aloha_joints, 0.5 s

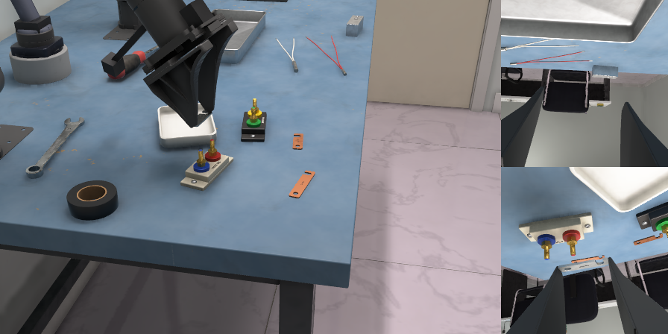R joints 15 -12 131 27 106 22, 366 -248 73, 59 -12 -80, 20 98 0, 45. L joints 3 -48 145 34 90 -8, 292 292 121, 76 -5 -65, 15 98 10, 75. Camera 581 -931 410, -18 84 -51, 98 20 -1
[0.057, -0.840, 2.527, 0.588, 1.566, -0.139, 1.00, 0.270, -0.213, 2.293, 0.467, 1.850, 0.380, 0.59]

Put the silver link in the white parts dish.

[0.057, -0.840, 2.527, 0.588, 1.566, -0.139, 1.00, 0.549, -0.207, 2.380, 0.421, 1.896, 0.487, 0.56]
